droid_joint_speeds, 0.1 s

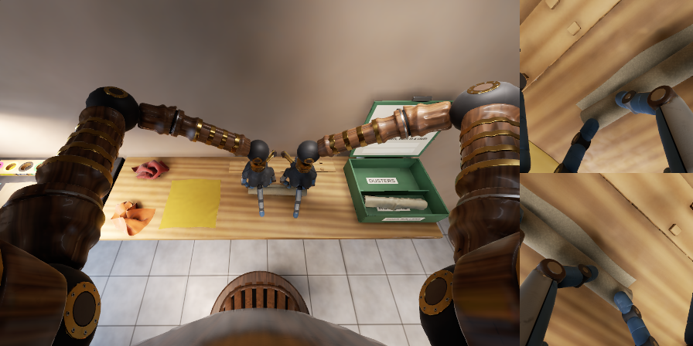R joints 37 90 -130 112 -113 53 1, 579 -171 51, 8 0 -100, -11 -99 -1, 40, tips 0 -29 179, 146 0 158, 0 30 179, -146 0 157. L joints 20 84 -122 103 -112 61 9, 586 6 50, 9 0 -100, 11 -99 1, 41, tips 0 31 180, 143 0 160, 0 -30 178, -145 0 159. Torso joints 459. Base. Head 0 56. Camera 109 -1 871, 55 0 -83, 0 -100 0

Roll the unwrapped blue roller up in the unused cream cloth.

[0.00, 0.00, 0.00, 0.00, 0.00, 0.00, 0.00, 0.77, 0.000, 0.000, 0.000, 0.000, 0.000, 0.000, 0.000, 0.000, 0.000, 0.000, 0.000, 0.000, 0.00, 0.00, 0.00, 0.00, 0.00, 0.00, 0.00, 0.79, 0.000, 0.000, 0.000, 0.000, 0.000, 0.000, 0.000, 0.000, 0.000, 0.000, 0.000, 0.000, 0.000, 0.000, 0.000, 0.00, 0.00, 0.00]
